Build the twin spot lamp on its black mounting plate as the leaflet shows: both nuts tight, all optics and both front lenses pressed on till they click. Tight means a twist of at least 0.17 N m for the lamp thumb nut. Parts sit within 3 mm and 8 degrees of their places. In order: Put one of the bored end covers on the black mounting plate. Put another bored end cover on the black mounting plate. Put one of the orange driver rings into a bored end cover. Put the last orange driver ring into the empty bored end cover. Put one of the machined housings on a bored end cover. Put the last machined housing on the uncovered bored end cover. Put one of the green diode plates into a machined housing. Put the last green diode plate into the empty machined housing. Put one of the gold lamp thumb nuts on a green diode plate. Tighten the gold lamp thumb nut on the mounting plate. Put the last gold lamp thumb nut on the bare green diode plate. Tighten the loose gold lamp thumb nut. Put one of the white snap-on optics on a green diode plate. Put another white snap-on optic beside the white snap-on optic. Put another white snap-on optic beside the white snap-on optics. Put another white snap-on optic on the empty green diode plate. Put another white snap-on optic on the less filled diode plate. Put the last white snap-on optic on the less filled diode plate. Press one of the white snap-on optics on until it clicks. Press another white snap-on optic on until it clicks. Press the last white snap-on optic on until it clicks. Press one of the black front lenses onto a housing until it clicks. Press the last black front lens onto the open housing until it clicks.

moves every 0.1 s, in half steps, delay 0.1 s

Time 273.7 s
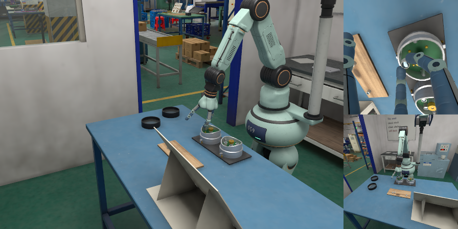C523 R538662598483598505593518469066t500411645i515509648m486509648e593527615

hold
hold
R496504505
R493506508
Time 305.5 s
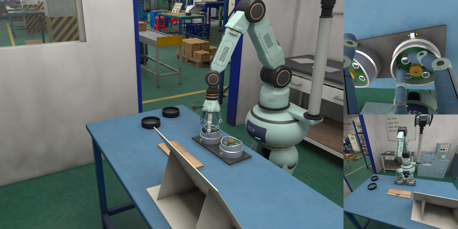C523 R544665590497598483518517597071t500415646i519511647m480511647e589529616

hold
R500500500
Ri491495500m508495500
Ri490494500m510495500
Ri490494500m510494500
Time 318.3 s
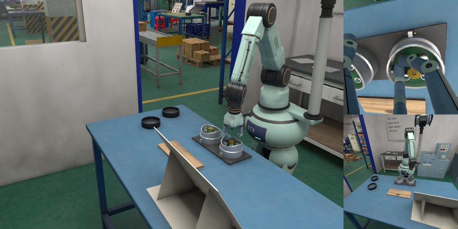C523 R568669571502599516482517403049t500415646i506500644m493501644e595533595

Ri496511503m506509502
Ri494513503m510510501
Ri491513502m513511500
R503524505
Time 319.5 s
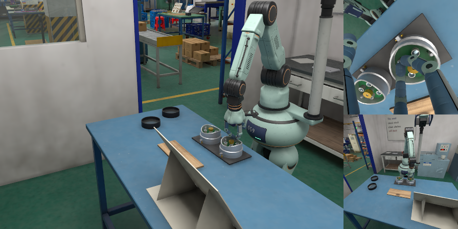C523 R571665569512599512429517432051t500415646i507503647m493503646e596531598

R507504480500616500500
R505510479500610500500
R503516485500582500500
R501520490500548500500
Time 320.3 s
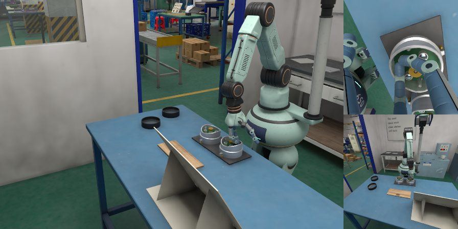C523 R573669562516599495407517532049t500415646i507501645m494501645e594532598

R508528498i495507500m504507501
Ri495511502m504511503
R507526501i494513503m507514503
Ri491514502m509514502
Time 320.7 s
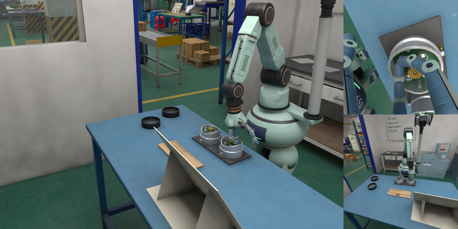C523 R573670562515599494407517531048t500415646i506500643m494500643e594533598

R504524500
R503512501
R500496500501502497500
R494488494501524497500
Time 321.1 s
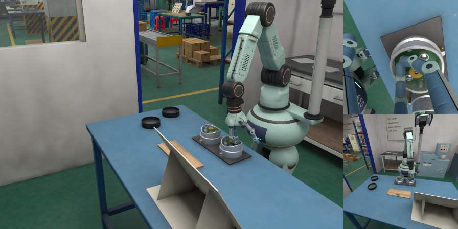C523 R574669562516599494407517531049t500415646i506504646m495504646e594532598

R490482490500548500500i500496498m500496498
R487484484500572500500
R484490484500588500500i501492497
R483496486500596500500
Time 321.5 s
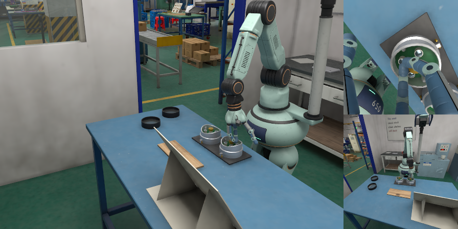C523 R572665560514598489422517561052t500415646i506506646m494507647e596530601

R481500490500596500500
R478504494500596500500i499500500
R477508496501592502500
R485514497501568502500
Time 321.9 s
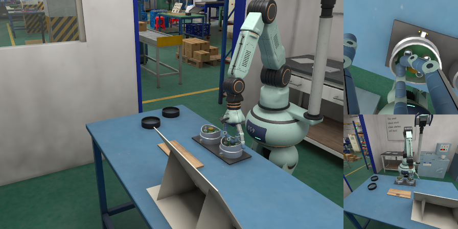C523 R567665557504598483482518597051t500415646i507503645m493504646e597530601

R492520498500540500500
R496522500500518500500
R497522499
R499524498i498501500m502500500
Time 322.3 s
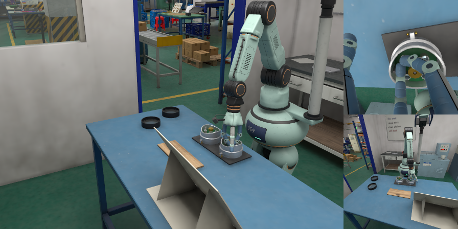C523 R565668557497598483517518597050t500415646i507502645m493503645e596531599

R500528496i497503501m504502501
R499528494502500499500i497506502m505504502
Ri496510503m507507502
Ri494513503m509510502
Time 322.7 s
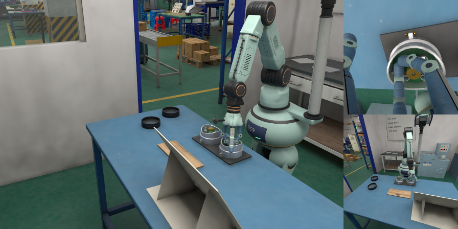C523 R565669557497598483518518597049t500415646i506499644m494499644e595532599

Ri492514502m510513501
R499526494i496507502m506506501
R500514496i499502500m502502500
R500498496t500499500i502499499m498499499
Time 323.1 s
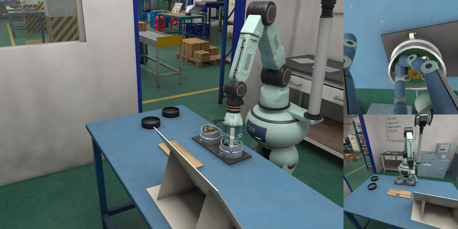C523 R564669557496598483518517597048t500415646i506502645m495502645e595531599

R500480496t500497499i504500499m496500499
R499464498t500498500i520511500m479510500
R500458500t500502501i540525502m459525502
R497462504i552532502m448532502
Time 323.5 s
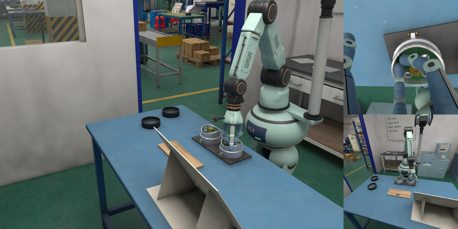C523 R564665556497599483518517597057t500413645i511503645m490503645e598529601

R478476519504496498500t500504501i540525501m459526501
R454492537508490498500t500502500i523515498m477515498
R440500549511488499500
R438502553513488499500
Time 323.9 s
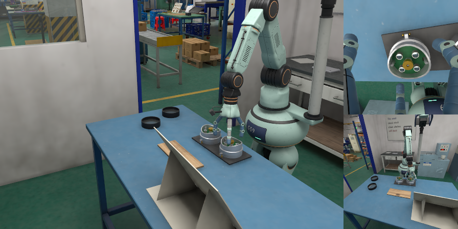C523 R560659561498599486514514598131t500417647i560533648m440534648e599527605

R443502550513490499500t500501500
R451502543512492500500
R461500533512492500500
R471500525512494500500t500502500
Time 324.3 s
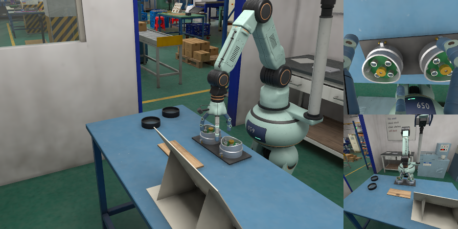C523 R547660571500600494507506600134t500418647i562536646m438536646e593529607

R484500513509496500500t500505500
Rt500508500
R500500500t500508500
hold
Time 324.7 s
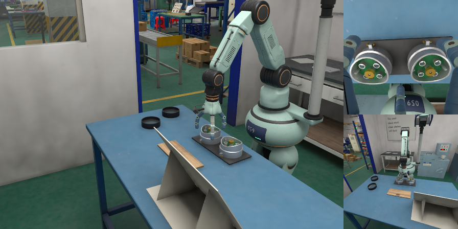C523 R543659575500600500504500600131t500423647i562536646m438536646e591531607

R497502504
R478502519500496500500
R457500538500492500500
R437500555500488500500
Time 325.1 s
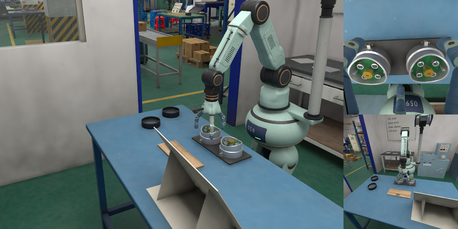C523 R541660577500600500502500600127t500428647i562536646m438536646e590531607

R425500567500486500500
R418502571500486500500
R413502573498484501500
R412500576501484502500
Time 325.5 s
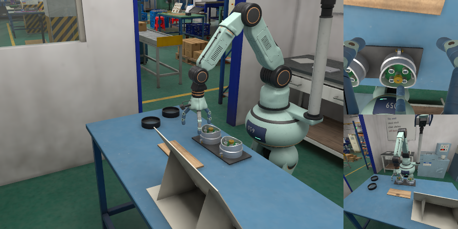C523 R523660592501600500491500600127t500428647i562536646m438536646e579535614

R413500578501484502500
R414500575501484502500
R414500575501484502500
R414500575501484502500
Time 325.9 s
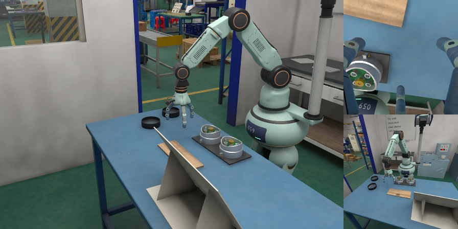C523 R507659607501600500480501598127t500428647i562536646m438536646e572540619

R414502575501484502500
R412502576501484502500
R414502575501484502500
R414500575501484502500
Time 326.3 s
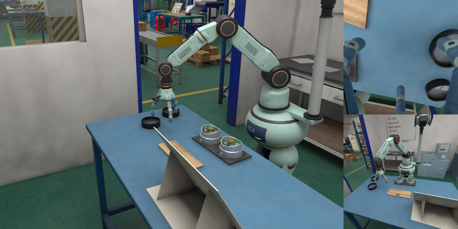C523 R488659624501600500468500595127t500428647i562536646m438536646e561550627

R416504572501484502500
R427520563499486503500
R443536550499488503500
R461540533501490502500
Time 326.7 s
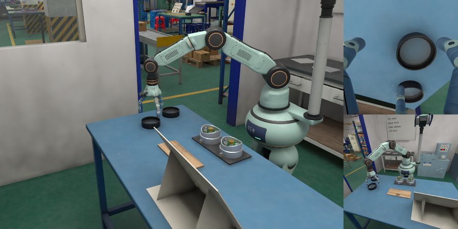C523 R470661640501600500458500591127t500428647i563536646m438536646e550565635

R475538521501494502500
R487522509
R495508503
hold
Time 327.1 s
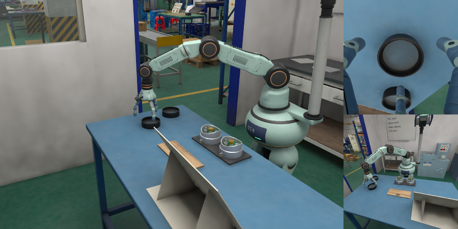C523 R464668645500600500453500588127t500428647i562536646m438536646e546575638

R502500499500498500500
hold
R500500500500500500500
R501504502
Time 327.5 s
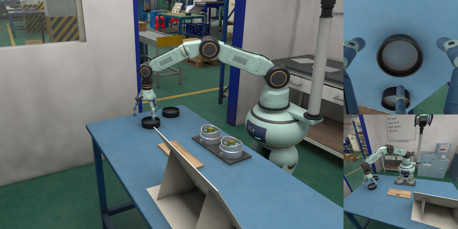C523 R464668645500600500452500588127t500428647i562536646m438536646e546575638

R511516512
R520530523
R516540521
R509546513
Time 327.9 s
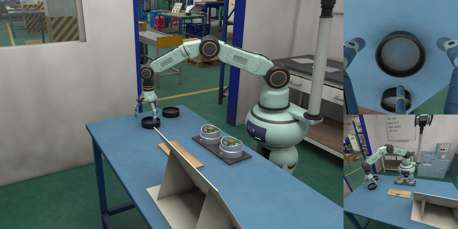C523 R466672647500600500453500588127t500428647i563536646m438536646e546574639

R503540505
R501530502
R500514500
hold
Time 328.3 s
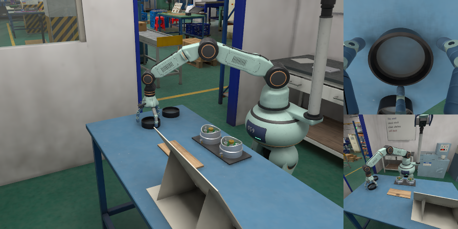C523 R467680649500600500453500588127t500428647i562536646m438536646e545578640

R500500500
hold
Rt500503500i495497500m505497500
hold
Ri495497500m505498500
Rt500502499i495497500m505497500
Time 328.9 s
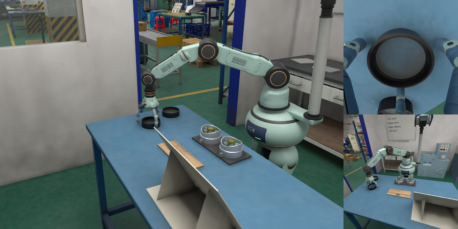C523 R468681649500600500453500588121t500431647i559534646m441534646e545578640

Rt500502499i495497500m505497500
Rt500503500i495497500m505497500
Rt500504500i495497500m505497500
Rt500504500i495497500m505497500
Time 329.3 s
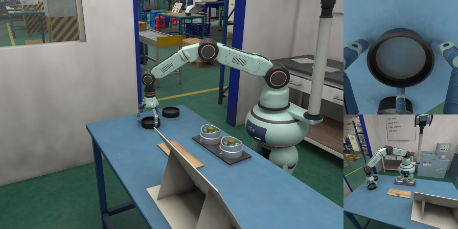C523 R468681649500600500453500588109t500434646i553530646m447530646e545578640

Rt500504500i499500500m501500500
Rt500504500
Rt500505501i491496501m509496501
Rt500519500i473485497m527484497
Rt500532497i457475490m543475490
